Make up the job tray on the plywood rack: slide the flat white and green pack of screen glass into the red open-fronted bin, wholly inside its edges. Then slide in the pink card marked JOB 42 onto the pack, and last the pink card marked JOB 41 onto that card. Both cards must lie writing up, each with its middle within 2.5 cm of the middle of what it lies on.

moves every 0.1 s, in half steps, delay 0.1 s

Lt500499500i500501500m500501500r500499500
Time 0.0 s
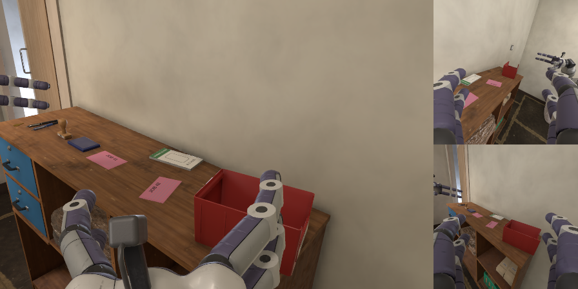C524 R490561332500507600599484501202t529383735i529616735m471616735r471384735e522623158 L365564457598507481483479404202t529617735i529383734m471383734r471617734e246651410

L514502498494496501500t500495500i500505500m500505500r500495500
L534506496486488500500i500505500m500505500r500495500
L560512493474480503500t500496500i500505500m500505500r500495500
L582516494464472502500t500499501i500504501m500504501r500496501
L596518491460468503500t500492503i500514504m500514504r500486504
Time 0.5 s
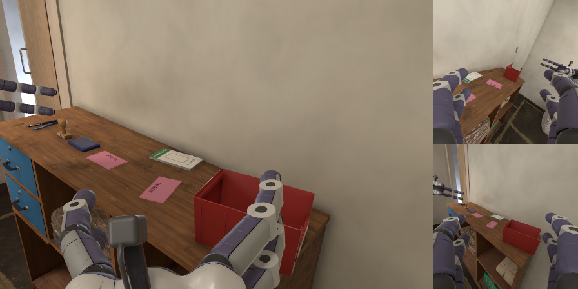C524 R490560332500507600599484501202t529383735i529616735m471616735r471384735e522623158 L375566457599507491494464407196t529611735i529390735m471390735r471610735e245652408

L596518489462468501500t500498501i500505501m500505501r500495501
L587516489464470500500t500500498i500497498m500497498r500503498
L579514490467472500500t500503498
L576514491469474499500e530492531
L573512489470476501500i500498500m500498500e560506542
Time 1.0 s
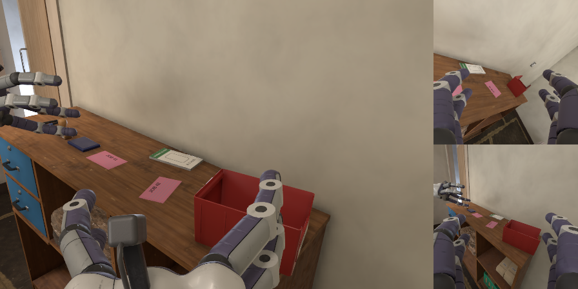C524 R490560332500507600599484501202t529383735i529616735m471616735r471384735e522623158 L400571456598512515519434427192t529609735i529391735m471391735r471608735e239644411

L576510491470476501500r500501500e562492552
L574508491472476501500e558476561
L564508493476480500500e545464559
L554508496478484502500e529448558
L548504494482486501500e520438555
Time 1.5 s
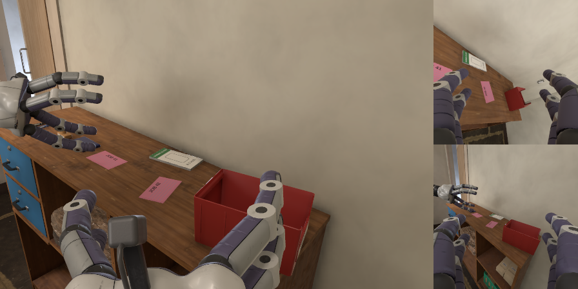C524 R490561332500507600599484501202t529383735i529616735m471616735r471384735e522624158 L419574455593519532533417454194t529610735i529390735m471390735r471610734e254640426

L544504494482488501500e526442552
L546508496482488501500e545458547
L548508498482488503500e557464547
L546506496482486503500e570474542
L546504496482486501500
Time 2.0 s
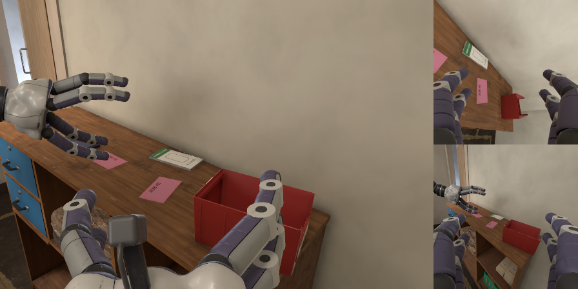C524 R490561332500507600599484501202t529383735i529616735m471616735r471384735e522624158 L431576454587527540539411475194t529610735i529390735m471390735r471610734e265627440

L548506498480486502500
L552508497478486502500
L560508495476484502500
L566508494474480503500
L572510495472478503500
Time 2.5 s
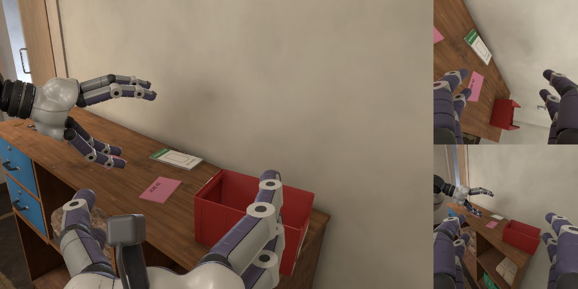C524 R490560332500507600599484501202t529383735i529616735m471616735r471384735e522623158 L445579454581538546542409501194t529610735i529390735m471390735r471610734e294629446

L582512496466474504500
L587512499462470505500
L584514503460464503500e632454499
L571516510459460499500e588424515
L547516522463458496500e547420524
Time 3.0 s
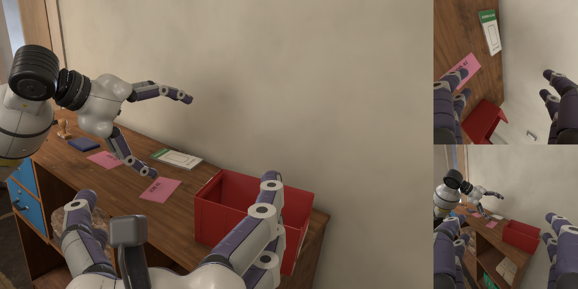C524 R491561332500507600599484501202t529383735i529616735m471616735r471384735e522624158 L467584454565557550537418545194t529610735i529390735m471390735r471610734e336624445

L530516533464458492500e525424524
L516518542466458492500e505432526
L502518548466456490500e493430528
L497520549468458489500e488432524
L497518551468458489500e486432523
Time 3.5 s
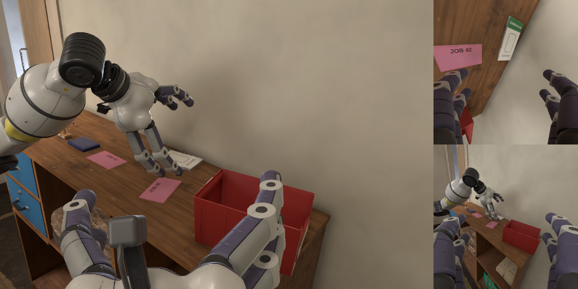C524 R490561332500507600599484501202t529383735i529616735m471616735r471384735e522623158 L472589464547570554503438578194t529610735i529390735m471390735r471610734e345604451

L497518551466456490500e489430520
L495520552466456492500e491430518
L497518551466456492500e489430516
L497518549466456490500e488438512
L497518549468458489500e499466504
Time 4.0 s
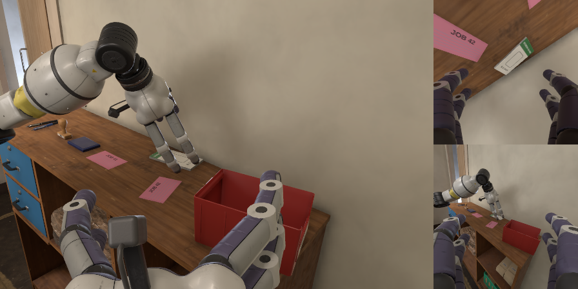C524 R490561332500507600599484501202t529383735i529616735m471616735r471384735e522623158 L471594477532581548465463586194t529610735i529390735m471390735r471610734e344585455

L495518554468456489500e510488498
L497522553468456489500e519502495
L497520553468456489500e521504492
L496518547472458491500e514484498
L496516545474458492500e504478499
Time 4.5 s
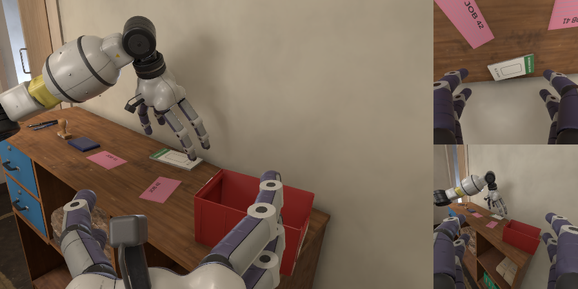C524 R490561332500507600599484501202t529383735i529616735m471616735r471384735e522624158 L470600490523592531428494569194t529610735i529390735m471390735r471610734e348580454

L498514535483468493500
L500510524489480494500
L498506513495490497500
L497502507500496498500
L500500502
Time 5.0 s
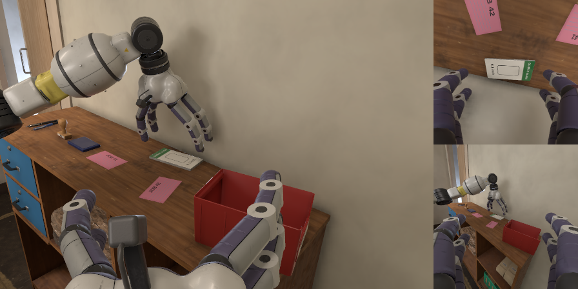C524 R490561332500507600599484501202t529383735i529616735m471616735r471384735e522623158 L469603498521596520412509547194t529610735i529390735m471390735r471610734e351577454

L500500502502500500500
L500500500
hold
L500504500498500502500
L501520504493500507500
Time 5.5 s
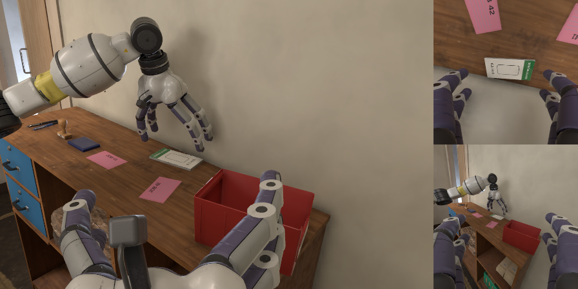C524 R490561332500507600599484501202t529383735i529616735m471616735r471384735e522623158 L469603498521596521412509547194t529610735i529390735m471390735r471610734e350577454

L503538508488500514500
L506552509483500519500
L506556509481502522500
L505550505487500519500
L503544504492500514500
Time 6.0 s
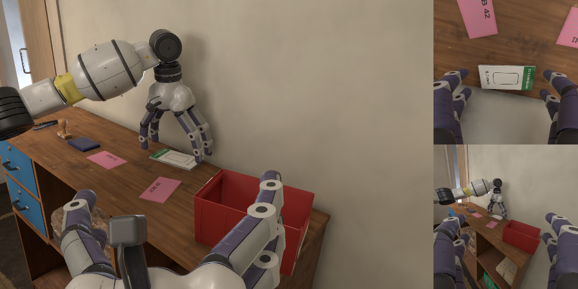C524 R490561332500507600599484501202t529383735i529616735m471616735r471384735e522623158 L469616499506600506412503547194t529610735i529390735m471390735r471610734e362574449

L500534502
L498526502
L500516500
hold
hold
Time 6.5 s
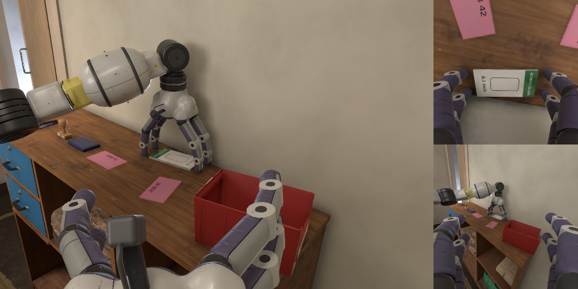C524 R490560332500507600599484501202t529383735i529616735m471616735r471384735e522623158 L469622499502600503412500547195t529611734i529390735m471390735r471610734e367574446

hold
L500504502t500493500i500506500m500505500r500494500
L500500502t500487500i500512500m500511500r500487500
Li500512500m500511499r500488500
Lt500491500i500512500m500510499r500495500
L500502500t500495500i500506500m500504500r500496500
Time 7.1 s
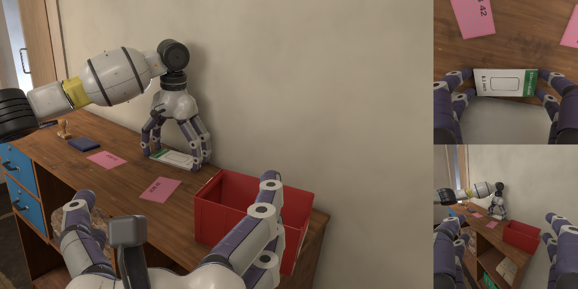C524 R490560332500507600599484501202t529383735i529616735m471616735r471384735e522623158 L469622499502600504412500547174t529599734i529400734m471402735r471597735e367574446

Lt500502501i500503501
L492502499500508500500t500503501i500507502m500506501r500492501
L484502499500518502500t500502501
L474502501498526502500t500498500i500508501m500508501r500493501
L469504499498532502500t500498500e467496518
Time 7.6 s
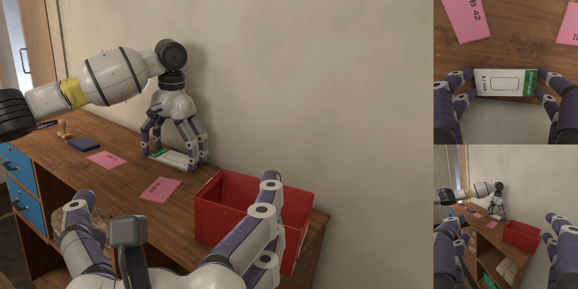C524 R490560332500507600599484501202t529383735i529616735m471616735r471384735e522623158 L467621499502600503416500555169t529599735i529405735m471407735r471594735e365574447

L467504498498534502500e459488521
L463504498496536503500e459488519
L463504498496538503500e461484519
L463504498497538505500e464488515
L465504498497536505500e462482513
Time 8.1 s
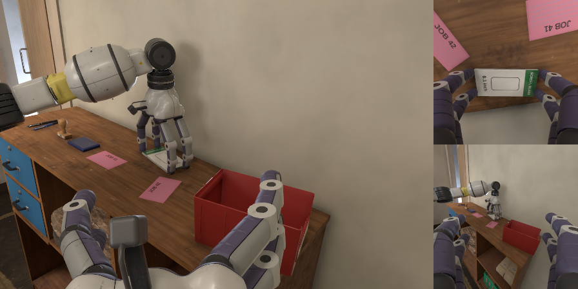C524 R490560332500507600599484501202t529383735i529616735m471616735r471384735e522623157 L458621498501600502440499580166t529598735i529406735m471408735r471594735e354572453

L469504497496536503500e468480514
L471504497496538503500
L471506497498538502500
L475506496498536500500
L476504492496536501500
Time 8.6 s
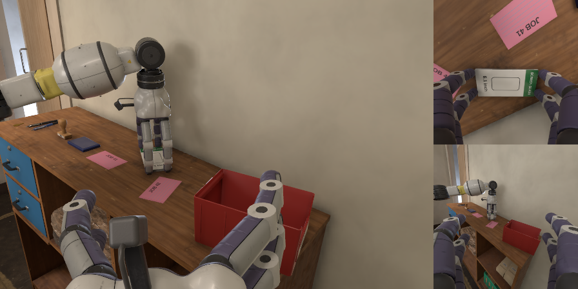C524 R490561332500507600599484502202t529383735i529616735m471616735r471384735e522623158 L450621497501600502472499596164t529598735i529408735m471409735r471594735e344569456

L478504480498536502500e475494508
L480506467498536502500e467484510
L476506447496532503500e461492509
L474506435496526503500m500503500
L473504430498522500500e459502509
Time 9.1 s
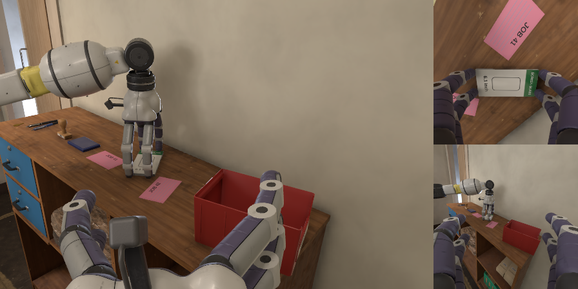C524 R490560332500507600599484502202t529383735i529616735m471616735r471384735e522623158 L444621488501600502503498600164t529598735i529409735m471410735r471595734e335568459

L473506426496522501500e457488510
L470506424496520503500i500500501m500501500r500494501e461488507
L470508424494518503500t500501500i500498500r500496500e467498506
L467508427494516503500t500497500i500501500m500503500r500493500
L463508429494514501500i500497499m500497500r500499500
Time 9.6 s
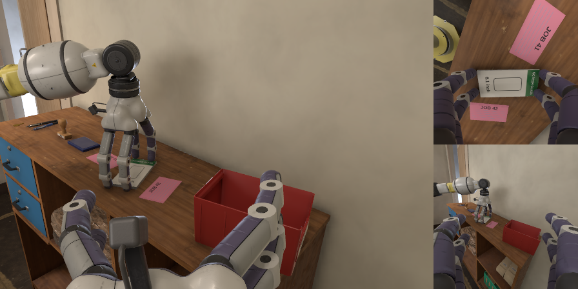C524 R490561332499507600599484502202t529383735i529616735m471616735r471384735e522623158 L437621469501600502521497598162t529599735i529411735m471411735r471593734e323566461

L460508432494510501500i500501500m500502500r500494501
L458508432494506503500
L456508433
L452508435
L454508445494498503500
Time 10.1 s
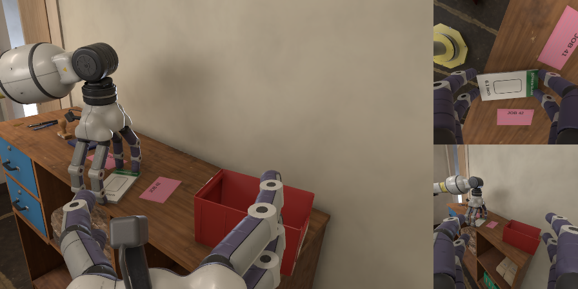C524 R490561332499507600599484502202t529383735i529616735m471616735r471384735e522623158 L426621451501600503527497596158t529596735i529412735m471414735r471591734e313567462

L462506456i500499500r500495501
L477504474
hold
L498506498
hold
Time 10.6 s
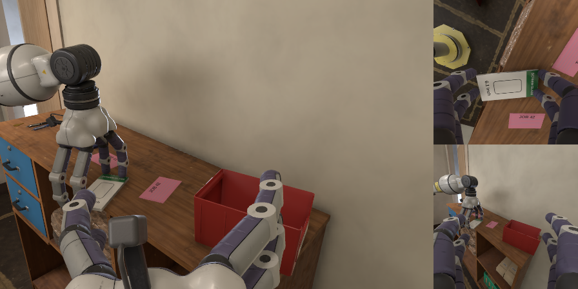C524 R490560332500507600599484501202t529383735i529616735m471616735r471384735e522623158 L420621443502600503526497596159t529596735i529412735m471413735r471591734e307568462

L497506496
L492506491
L487506484
L487506486
hold
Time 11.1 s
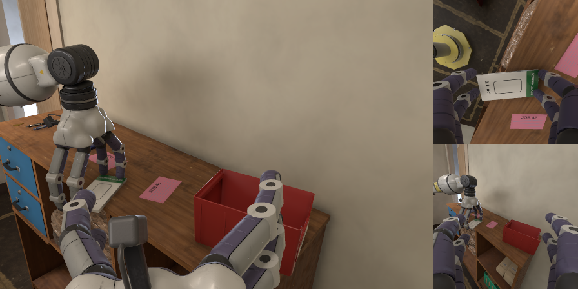C524 R490560332500507600599484501202t529383735i529616735m471616735r471384735e522623158 L418621441501600503526497596159t529596735i529412735m471413735r471591734e306568462

hold
hold
Lt500500499r500497501
L500502498t500500499r500499500
L500496498t500501500i500499500m500499500r500501500
L498488500t500503501i500496500m500496500r500503500
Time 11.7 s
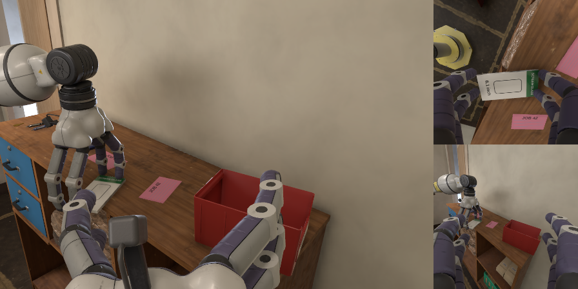C524 R490561332500507600599484501202t529383735i529616735m471616735r471384735e522623158 L418621441501600502527497596159t529596734i529412735m471413735r471592734e306568462

L500474500t500505501i500494500m500494500r500505500e504486501
Re500498498 L500466500t500509500i500487500m500484500r500512500e504470499
L500476500t500505500i500488500e504476499
Li500492499r500506500e500494500
Lr500501500
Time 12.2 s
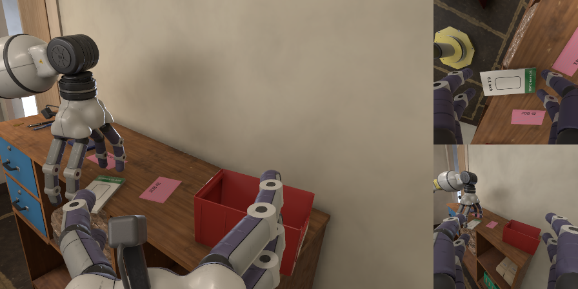C524 R490560332500507600599484501202t529383735i529616735m471616735r471384735e522623158 L418615441500600501526499596178t529604735i529401735m471401735r471601734e306564462

Lt500499500
L499500496t500489500i500505500m500505500r500493501
L496502491504498499500t500487500i500512500m500511500r500487500
L493504481510498498500i500512500m500511500r500488500
L489504472516498497500t500495500i500512500m500511500r500488500
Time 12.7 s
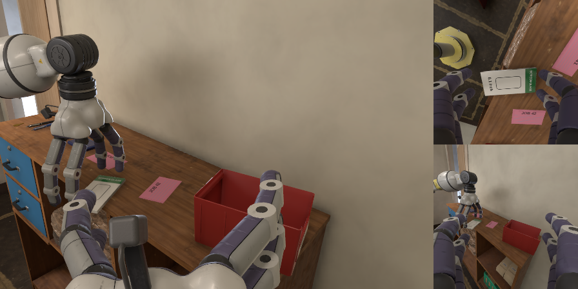C524 R490561332500507600599484501202t529383735i529616735m471616735r471384735e522623158 L417615440500600501526499597167t529595735i529402735m471402735r471597735e306564462

L487506464517498495500t500497500i500512500m500511500r500488500
L484508458519498495500t500496500i500512500m500511500r500488500e498488498
Re500502502 L481510453524498496500t500494500i500512500m500511500r500488500e504476499
L483510448526498495500t500492500i500512500m500511500r500488500e516464497
L485508448528498495500t500491500i500512500m500511500r500488500e526454497
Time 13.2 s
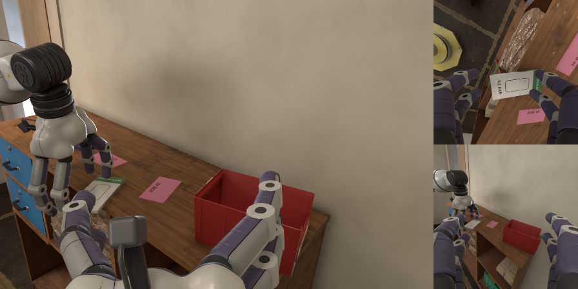C524 R490561333500507600599484502202t529383735i529616735m471616735r471384735e523624158 L414618431504598521523478595140t529587735i529422734m471420735r471578734e306561462

L488516453528498495500t500491500i500512500m500512500r500488500e538458495
L497514460528498495500t500491500i500512500m500512500r500488500e552454493
L500512467526498497500t500490500i500512500m500512500r500488500e563452489
L504512475526498497500t500490500i500512500m500512500r500488500e569450486
L511512482526498495500t500489500i500512500m500512500r500488500e574450481
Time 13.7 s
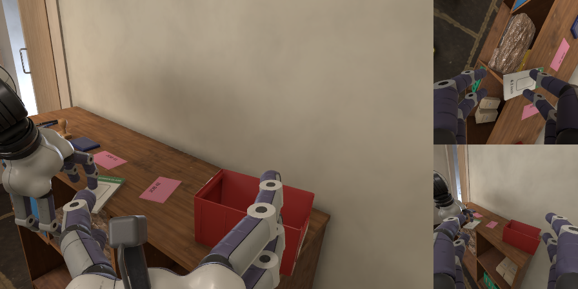C524 R490561332500507600599484501202t529383735i529616735m471616735r471384735e522624158 L412620420510587549518450585106t529572735i529440734m471438735r471560734e318548460

L514514485526498495500t500488500i500512500m500512500r500488500e581450475
L516512489524498496500t500488500i500512500m500512500r500488500e582448469
L515510493522498496500t500488500i500512500m500513500r500488500e572454471
L513508506518498497500t500487500i500511500m500513500r500489500e554464474
L511508518514498498500t500487500i500505500m500506500r500495500e531472482
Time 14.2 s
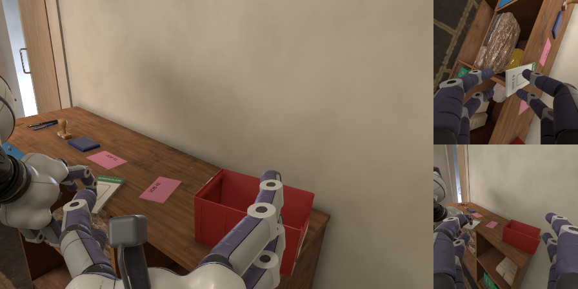C524 R490561332500507600599484501202t529383735i529616735m471616735r471384735e522623158 L415623418513571570512429570068t529553735i529459734m471457735r471541734e340535454

L508508525508500499500t500487500i500504500m500505500r500497500e511468484
L507506525506500499500t500497499i500505499m500506499r500495499e500460488
L506502523t500492497i500516496m500517495r500484496e494466489
L505500519500500500500t500495499i500504499m500505499r500496499e489472494
L500500514t500490498i500508497m500508497r500492497e491484495
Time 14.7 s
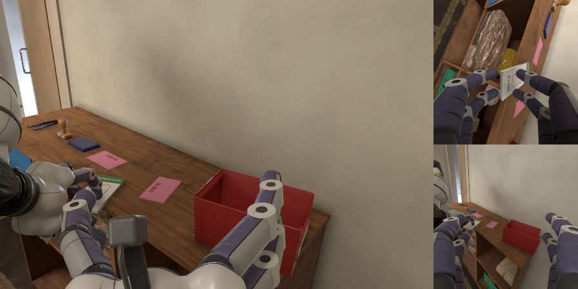C524 R490561332500507600599484501202t529383735i529616735m471616735r471384735e522623158 L418625424513563576510422562041t529537734i529471733m471471733r471529733e345526449

L499500504500502500500t500502501i500494502m500493502r500506502e492496501
Lt500502501i500492502m500491502r500508502
L500500498500500500500t500503502i500491503
Lt500497501i500502501m500502501r500498501
L502500500i500504501m500504501r500497501
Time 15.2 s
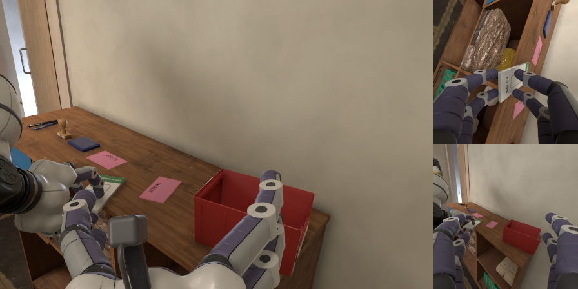C524 R490561332500507600599484501202t529383735i529616735m471616735r471384735e522623158 L418625426513563577511422562041t529534734i529468734m471467734r471532734e343524449

Lt500495500i500505500r500496500
Lt500495500i500505500m500505500r500495500
Lt500495500i500506500m500506500r500495500
Lt500495500i500505500m500506500r500495500
Lt500495500i500505500m500505500r500495500
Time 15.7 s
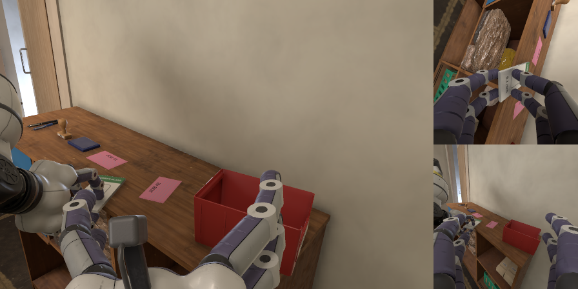C524 R490561332500507600599484501202t529383735i529616735m471616735r471384735e522623158 L418625426513563577511422562026t529526735i529475735m471474735r471526735e344524449

Lt500495500i500505500m500506500r500495500
Lt500495500i500506500m500506500r500495500
Lt500495500i500501500m500506500r500495500
Lt500498499i500504498m500504498r500496498
Lt500495497i500510495m500509495r500492496
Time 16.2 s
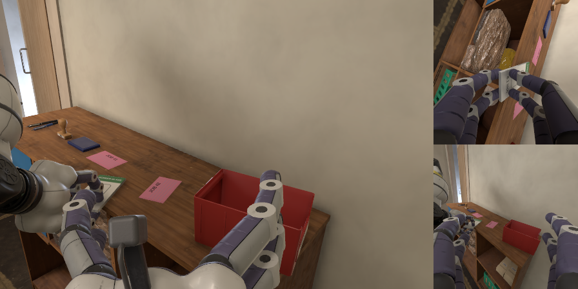C524 R490561332500507600599484501202t529383735i529616735m471616735r471384735e522623158 L418625426513563577511422562015t529520735i529480735m471480736r471520735e344524449

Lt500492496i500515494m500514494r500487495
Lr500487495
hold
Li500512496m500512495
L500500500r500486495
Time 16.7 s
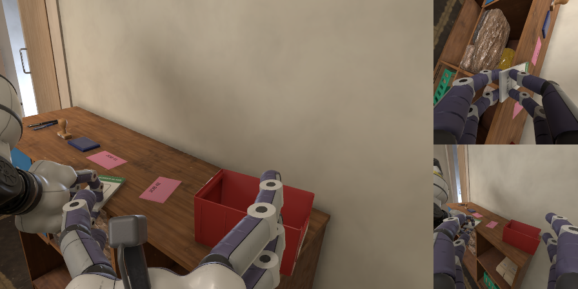C524 R490561332500507600599484501202t529383735i529616735m471616735r471384735e522623158 L418624426513562577510422561012t529519734i529482734m471482734r471520734e344524449

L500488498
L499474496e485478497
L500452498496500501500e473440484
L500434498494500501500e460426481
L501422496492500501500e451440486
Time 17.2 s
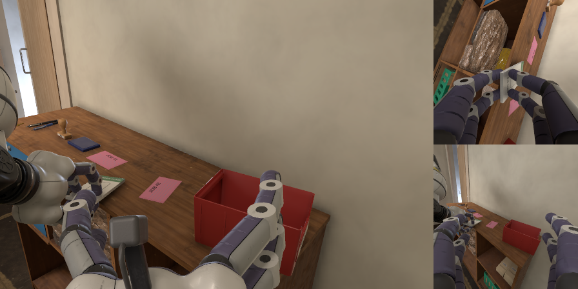C524 R490561332500507600599484501202t529383735i529616735m471616735r471384735e522623158 L418617426514563577511422562008t529518733i529485734m471484733r471517733e342518447

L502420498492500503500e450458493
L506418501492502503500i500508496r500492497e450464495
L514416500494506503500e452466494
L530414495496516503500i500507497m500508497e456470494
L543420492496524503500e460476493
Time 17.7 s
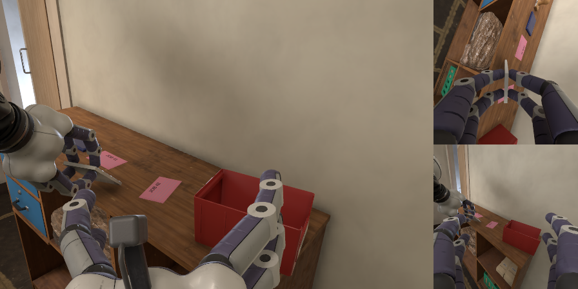C524 R490560332500507600599484502202t529383735i529616735m471616735r471384735e522623158 L420597425514568572514426566005t529516733i529486732m471485733r471515733e328505444

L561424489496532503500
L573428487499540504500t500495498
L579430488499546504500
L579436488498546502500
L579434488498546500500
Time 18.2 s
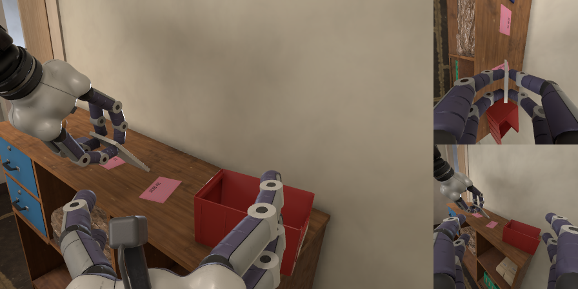C524 R490561332500507600599484501202t529383735i529616735m471616735r471384735e522623158 L437576421532572562539431561005t529516733i529486732m471485733r471515733e320501443

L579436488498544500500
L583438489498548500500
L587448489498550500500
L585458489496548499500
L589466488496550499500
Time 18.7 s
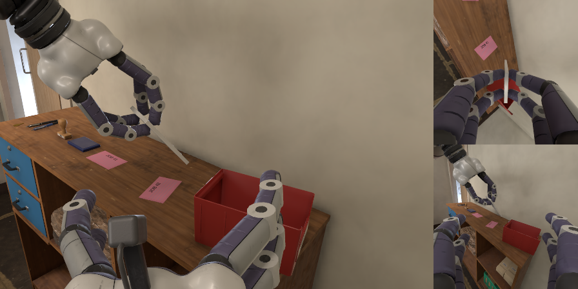C524 R490560332500507600599484501202t529383735i529616735m471616735r471384735e522623158 L463558416552576539567436537005t529516733i529486732m471485733r471515733e319504445

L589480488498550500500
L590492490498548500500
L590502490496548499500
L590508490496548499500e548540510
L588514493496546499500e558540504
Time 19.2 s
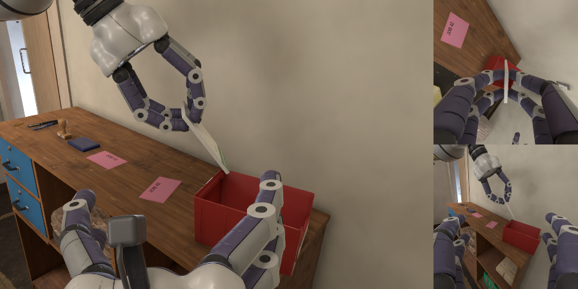C524 R490561332500507600599484501202t529383735i529616735m471616735r471384735e522623158 L488554411559580509580441505005t529516733i529486732m471485733r471515733e330512447

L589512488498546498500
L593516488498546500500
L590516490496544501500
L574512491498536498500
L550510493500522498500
